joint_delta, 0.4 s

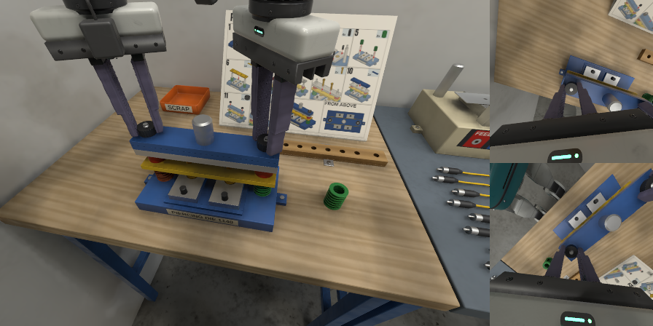R joints 119 21 -91 92 -62 99 -43, 412 -56 158, 0 0 -100, 90 44 0, 31. L joints 136 27 -119 88 -50 88 63, 462 148 158, 0 0 -100, 23 -97 0, 29. Torso joints 253. Base. Head -3 45. Camera 151 -5 365, 71 -4 -70, -6 -100 0

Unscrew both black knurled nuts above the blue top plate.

R456497554500464535008489 L539476433500548462980491 T502 B500500500
